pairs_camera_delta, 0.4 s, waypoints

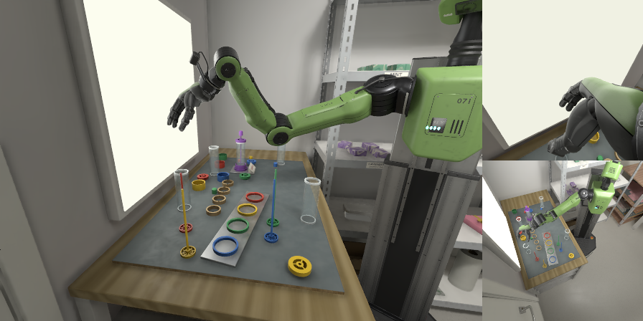R -187 -106 641, -41 91 3, -58 -28 77, 63, tips 15 8 124, 24 86 125, 6 86 125, -10 40 66. Base. Camera 412, 0 -95 -32

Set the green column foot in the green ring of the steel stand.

position x=+0 y=+0 z=+0 rotation rx=-0.1 ry=-0.1 rz=+0.0 grip=+1 thumb thumb_x=+0 thumb_y=+0 thumb_z=+0 index index_x=+0 index_y=+0 index_z=+0 middle middle_x=+0 middle_y=-1 middle_z=+0 ring ring_x=+0 ring_y=+0 ring_z=+0 | base forward=+1 left=+0 turn_left=-14.2
